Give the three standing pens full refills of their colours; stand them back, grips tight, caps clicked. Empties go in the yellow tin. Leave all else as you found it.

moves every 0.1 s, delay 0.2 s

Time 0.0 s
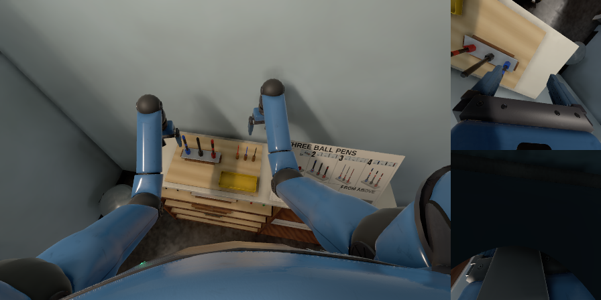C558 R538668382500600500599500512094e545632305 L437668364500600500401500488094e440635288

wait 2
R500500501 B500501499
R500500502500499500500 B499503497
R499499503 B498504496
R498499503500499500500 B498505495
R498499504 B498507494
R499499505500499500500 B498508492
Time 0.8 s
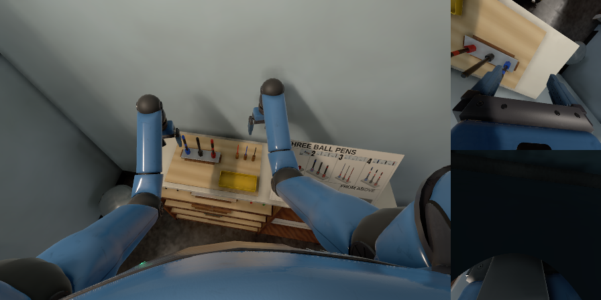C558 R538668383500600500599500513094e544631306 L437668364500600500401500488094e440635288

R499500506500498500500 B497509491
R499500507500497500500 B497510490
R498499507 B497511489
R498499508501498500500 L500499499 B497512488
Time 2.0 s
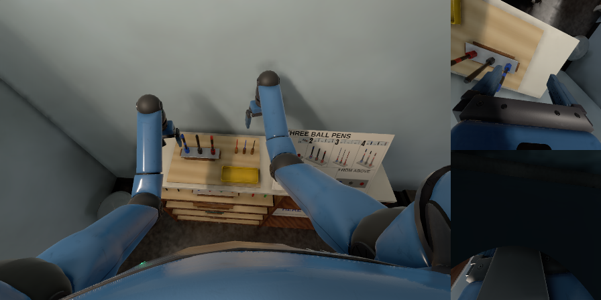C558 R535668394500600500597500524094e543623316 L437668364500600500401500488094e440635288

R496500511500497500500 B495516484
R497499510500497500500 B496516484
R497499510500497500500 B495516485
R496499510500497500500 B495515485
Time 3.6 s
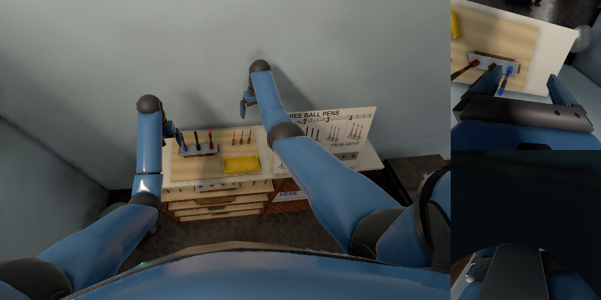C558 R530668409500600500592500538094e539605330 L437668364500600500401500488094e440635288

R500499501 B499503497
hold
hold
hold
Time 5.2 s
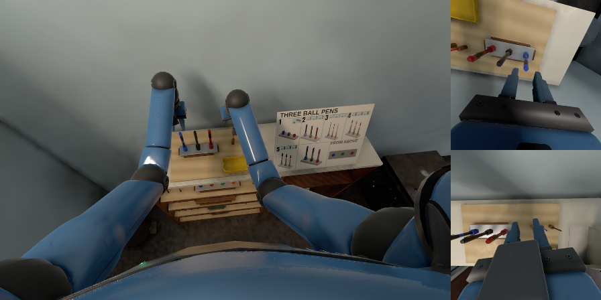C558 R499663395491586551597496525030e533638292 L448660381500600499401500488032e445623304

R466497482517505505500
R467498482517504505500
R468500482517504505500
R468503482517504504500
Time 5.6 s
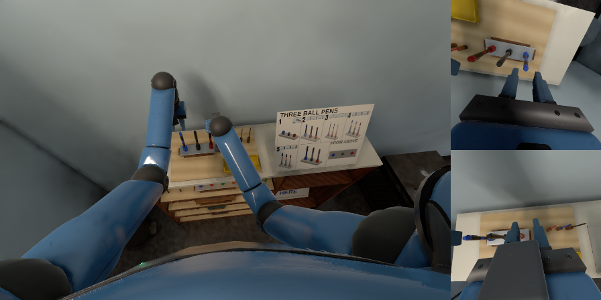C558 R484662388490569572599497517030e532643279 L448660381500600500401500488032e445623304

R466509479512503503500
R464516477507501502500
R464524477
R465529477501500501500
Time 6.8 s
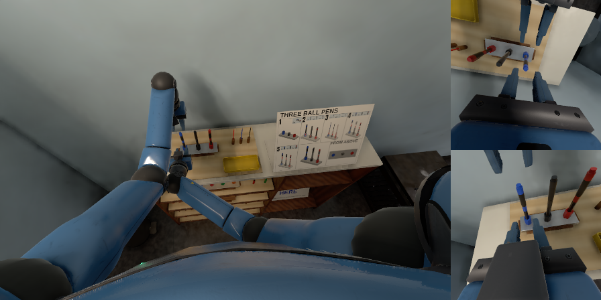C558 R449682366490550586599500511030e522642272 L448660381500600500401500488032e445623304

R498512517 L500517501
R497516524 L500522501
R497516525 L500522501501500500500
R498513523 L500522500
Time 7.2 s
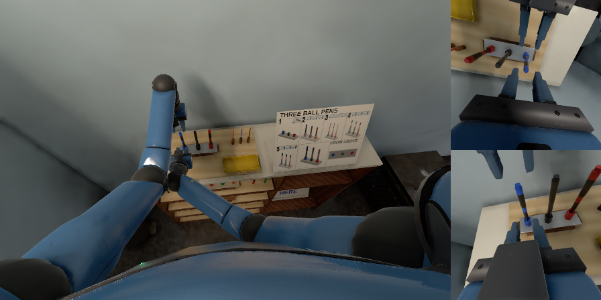C558 R449685371490550586599500511030e518640277 L448665381500600500401500488032e445624303

R498508519 L500521500
R498504516 L500517499
R499502513 L500512499
R500501507 L500506500
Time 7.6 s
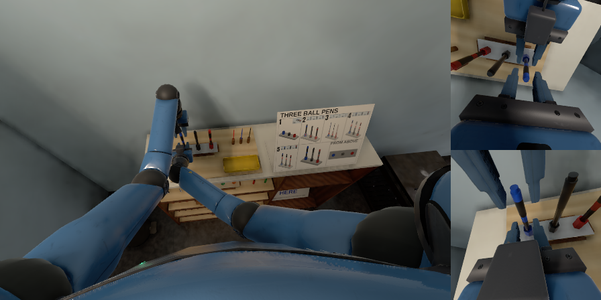C558 R448690381490550586599500511030e512635283 L448675381500600500401500488032e445625301

R500500502500500499500
hold
R500499500500500500470 L500499499500500500468
R500499500
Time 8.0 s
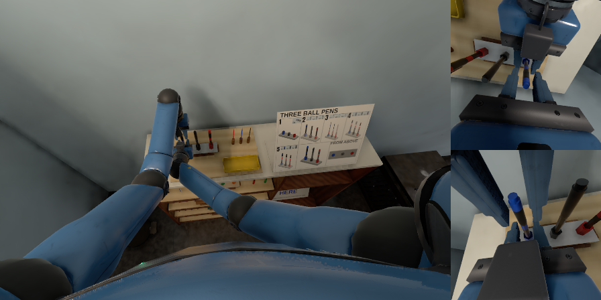C558 R448691384490550586599500511030e511634285 L448677381500600500401500488032e445625301

hold
hold
hold
hold
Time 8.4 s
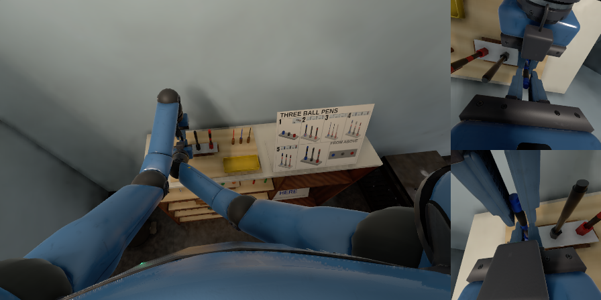C558 R448691384490550586599500511011e511634285 L448677381500600500401500488012e445625301

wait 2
L501497500
L501493500
L501489500
L500487500
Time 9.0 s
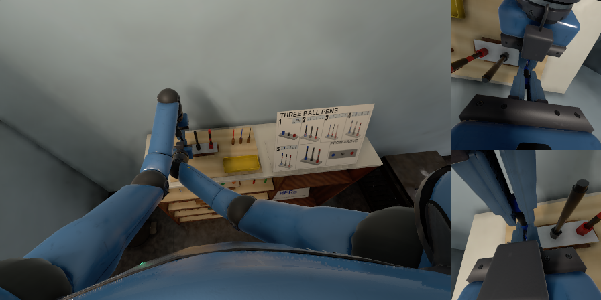C558 R448690384490550586599500511010e511634285 L448677381500600500401500488012e445625301

L500483500
L500479500
L500480500
R500500499500500500516 L500485499
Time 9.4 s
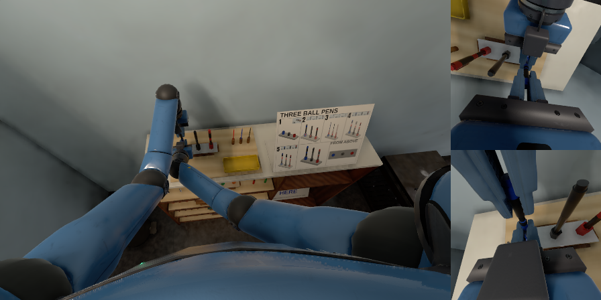C558 R448691384490550586599500511010e511634285 L448670381500600501401500488012e445624302

L500492500
hold
hold
hold
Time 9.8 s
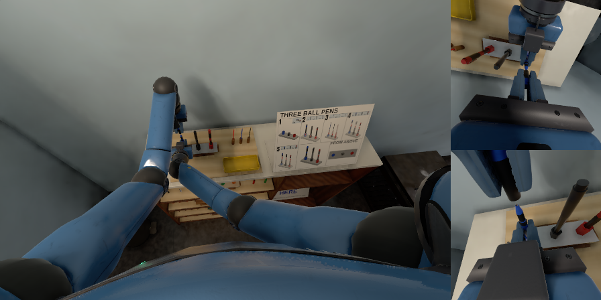C558 R447691384490550586599500511024e511634285 L448665381500600500401500488012e445624303

hold
R502496490499500500500
R506492481497500500496
R514487477496500499500 L500499499
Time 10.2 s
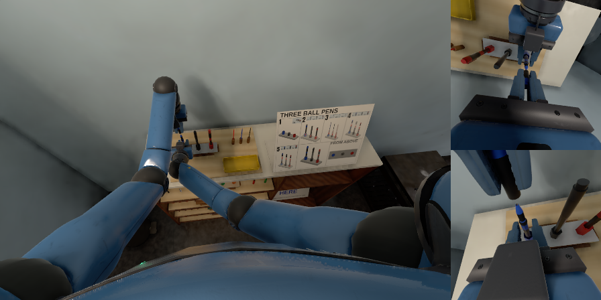C558 R448690383490550586599500511026e512635284 L448665381500600500401500488012e445624303

R522482478496500499500 L500499497
R531480486495500500500 L496500487
R536478496495500500500 L491502476
R534480500496500499500 L486507466501500500500
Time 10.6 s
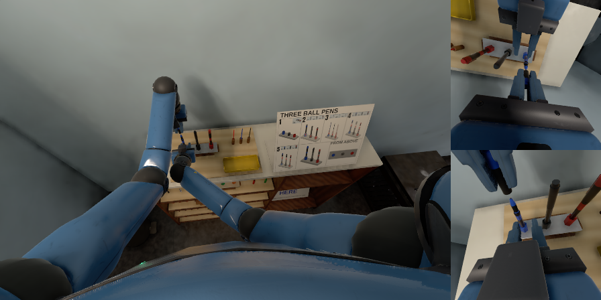C558 R455684374490556583599500512022e524642275 L448665380500600500401500488012e444625301

R529483500497500499500 L483513461502500500500
R521487500497501499500 L485528466500500500500
R514491500 L490542475498500500500
R508495501 L495550486
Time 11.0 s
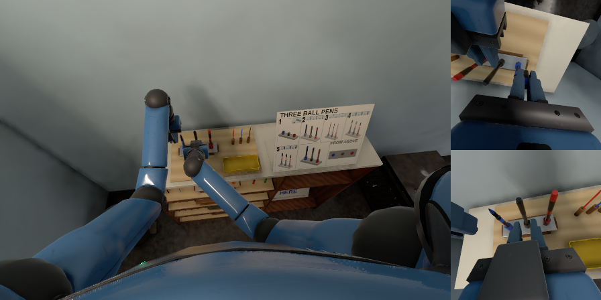C558 R469676373490561579599500512022e532645271 L441669365500600503401500488012e442636286

R503499501500500500500 L497552493499500500500
L498547496
L499540497
L499529497
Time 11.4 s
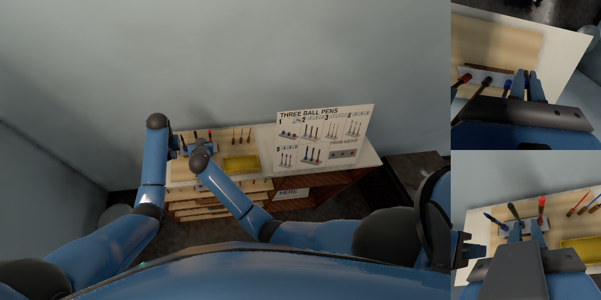C558 R471674373491562578599500512022e533645271 L439691360500600500401500488012e441639280

L499519497
L500513499
L501509500500500500514
L501505501
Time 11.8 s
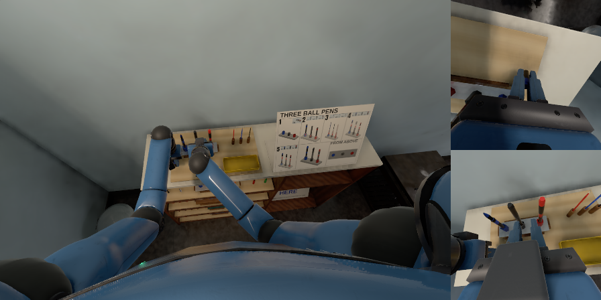C558 R471674373491562578599500512022e533645271 L439703359500600500401500488012e441640279

L500501500
hold
hold
hold
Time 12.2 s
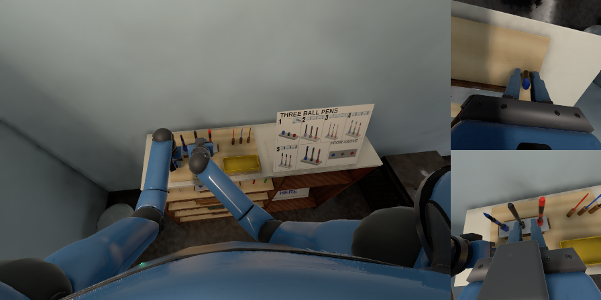C558 R471675373491562578599500511022e532645271 L439705359500600500401500488026e441640279

L500488500
L500476500500502500500
L501469502500514500500
L502467503500527500500
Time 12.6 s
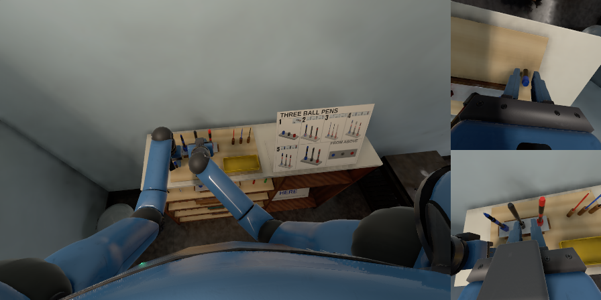C558 R471675373491562578599500511022e533645271 L439700359500600500401500490026e441640279

L502467505500539500500
L502468505500547500500
L503468506500551500500
L503469506500551500500
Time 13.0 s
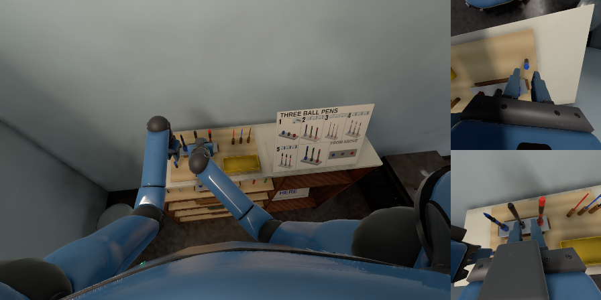C558 R471675373491562578599500511022e533645271 L439685361500600501410500543026e441639281

L503470507500551501500
L503472508500552501500
L504477511500552501500
L506483514500552500500
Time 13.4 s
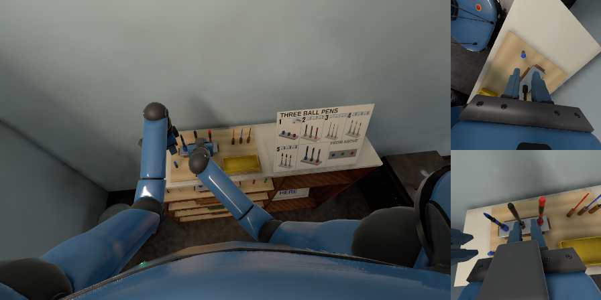C558 R471675373491562578599500511022e533645271 L441672364500600501467499594026e442636287

L507489516500552500500
L507494517500551500500
L508497519500551500500
L508500520500550501500
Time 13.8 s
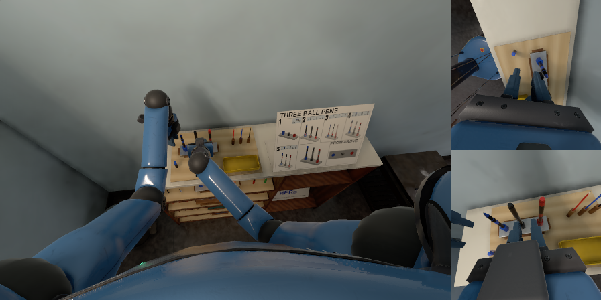C558 R471675373491562578599500511022e533645271 L444667370500600501543499590026e443631294

L508501519500546501500
L507501517500539500500
L505500512500529500500
L503500508501520500500
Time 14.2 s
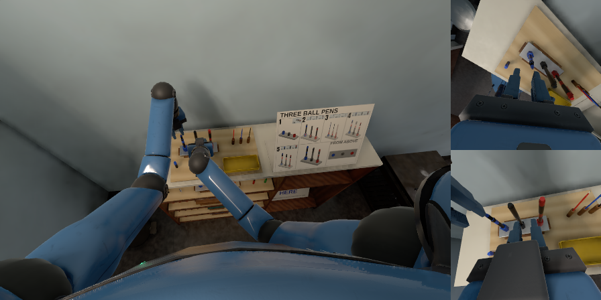C558 R471675373491562578599500511022e532645271 L447667379500600500591500542026e444626301

L502500504501510500500
hold
hold
L499499500500500500500
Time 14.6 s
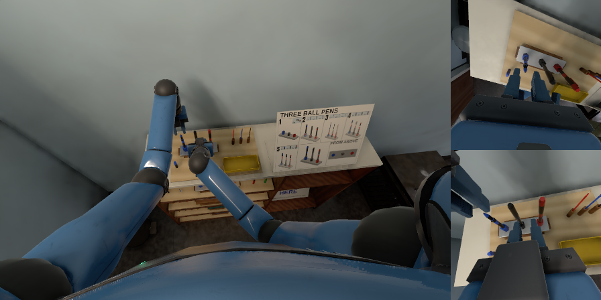C558 R471675373491562578599500511022e533645271 L448667381500600500597500525026e445624303

hold
hold
L500508499
L500516498500500499500
L500520498
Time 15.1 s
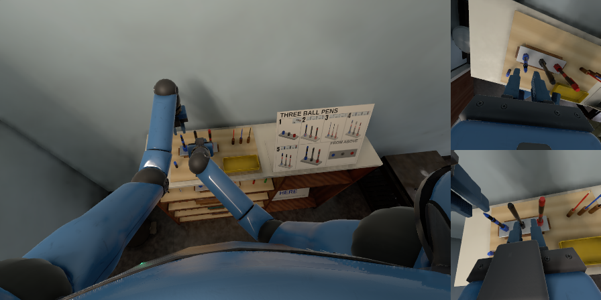C558 R471675373491562578599500511022e533645271 L448668381500600500597500525026e445624302

L500521500
L500518500
L500513500
L500507499
